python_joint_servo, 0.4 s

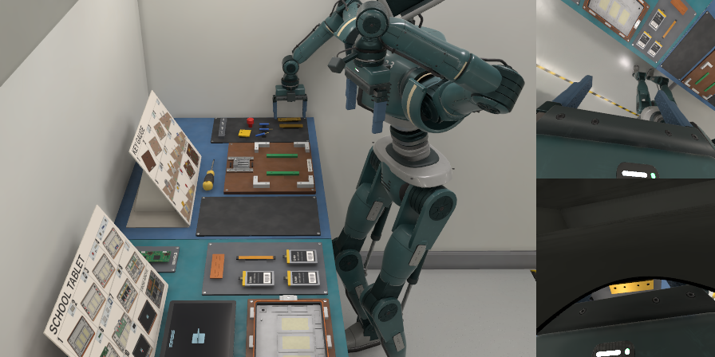R joints 78 115 -124 98 89 -45 88, 128 -603 30, 0 0 -100, -96 27 0, 102. L joints 160 61 -126 93 -58 116 -151, 360 379 521, 0 0 -100, 0 -100 0, 110. Torso joints 469. Base. Camera 960 1428 1109, -29 -80 -53, -94 34 0
right.servo_j([1.360, 2.004, -2.167, 1.707, 1.552, -0.781, 1.529])
right.gripper.move(0.102)
left.servo_j([2.788, 1.062, -2.204, 1.618, -1.011, 2.018, -2.639])
left.gripper.move(0.110)
torso.move(0.469)
base.move(0.000, 0.000, 0.000)

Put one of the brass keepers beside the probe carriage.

right.servo_j([1.366, 1.972, -2.209, 1.682, 1.559, -0.742, 1.535])
